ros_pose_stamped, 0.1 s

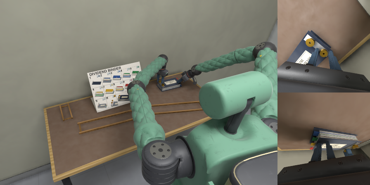R 956 -308 54, 48 39 -78, -63 77 0, 16. L 995 -146 61, 0 0 -100, 82 58 0, 33. Base. Camera -267 434 996, 75 -23 -61, -28 -96 2
right_pose: {position: {x: 0.9562, y: -0.3083, z: 0.0542}, orientation: {x: -0.318, y: 0.890, z: 0.111, w: 0.309}}
right_gripper: {position: 0.0160}
left_pose: {position: {x: 0.9948, y: -0.1461, z: 0.0609}, orientation: {x: -0.461, y: -0.888, z: -0.001, w: 0.003}}
left_gripper: {position: 0.0329}
base: {forward: 0.0000, left: 0.0000, turn_left: 0.000}

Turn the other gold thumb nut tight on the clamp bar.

right_pose: {position: {x: 0.9554, y: -0.3085, z: 0.0491}, orientation: {x: -0.319, y: 0.891, z: 0.110, w: 0.304}}
left_pose: {position: {x: 0.9949, y: -0.1459, z: 0.0603}, orientation: {x: -0.461, y: -0.887, z: -0.001, w: 0.003}}
left_gripper: {position: 0.0189}
base: {forward: 0.0000, left: 0.0000, turn_left: -0.001}
